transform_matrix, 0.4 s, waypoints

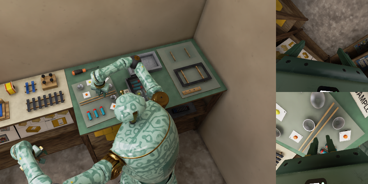R 517 -107 877, 0 -1 -100, -93 -36 1, 27. L 525 440 880, -1 -1 -100, -1 100 -1, 110. Base. Camera -64 423 2138, 27 -46 -85, -82 -57 5
right matrix: 0.357 -0.934 -0.004 0.517 -0.934 -0.357 -0.007 -0.107 0.005 0.006 -1.000 0.877; gripper: 0.027
left matrix: -1.000 -0.007 -0.005 0.525 -0.007 1.000 -0.008 0.440 0.005 -0.008 -1.000 0.880; gripper: 0.110
base: 0.000 0.000 0.000

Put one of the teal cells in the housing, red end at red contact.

right matrix: 0.810 -0.586 -0.003 0.489 -0.586 -0.810 -0.006 -0.013 0.001 0.007 -1.000 0.870
left matrix: -1.000 0.000 -0.001 0.526 0.000 1.000 0.000 0.440 0.001 0.000 -1.000 0.879
